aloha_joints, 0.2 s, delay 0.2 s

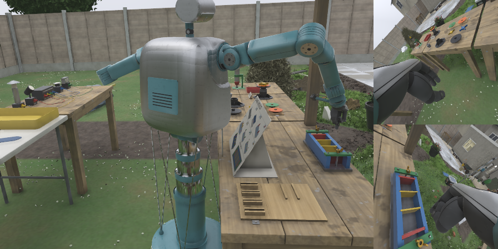R joints 7 108 -52 99 70 -5 41, 353 -593 172, 0 0 -100, 98 -22 0, 0, tips 21 44 80, 17 48 125, 6 44 74. L joints -47 53 62 131 71 -70 7, 302 479 269, 0 1 -100, -100 0 0, 24, tips 15 -27 124, 21 -66 125, 4 -66 125. Torso joints 370. Base. Camera -1071 -901 655, 72 61 -32, 63 -77 -4
[-0.826, 0.917, 1.083, 2.278, 1.234, -1.230, 0.117, 0.25, 0.015, -0.027, 0.124, 0.021, -0.066, 0.125, 0.004, -0.066, 0.125, 0.128, 1.879, -0.900, 1.730, 1.218, -0.087, 0.714, 0.00, 0.021, 0.044, 0.080, 0.017, 0.048, 0.125, 0.006, 0.044, 0.074, 0.370, 0.000, 0.000, 0.000]

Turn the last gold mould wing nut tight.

[-0.826, 0.917, 1.084, 2.278, 1.234, -1.231, 0.117, 0.26, 0.015, -0.027, 0.124, 0.021, -0.066, 0.125, 0.004, -0.066, 0.125, -0.145, 1.898, -0.900, 1.602, 1.220, 0.207, 0.740, 0.00, 0.021, 0.044, 0.081, 0.017, 0.048, 0.125, 0.006, 0.043, 0.074, 0.370, 0.000, 0.000, 0.000]
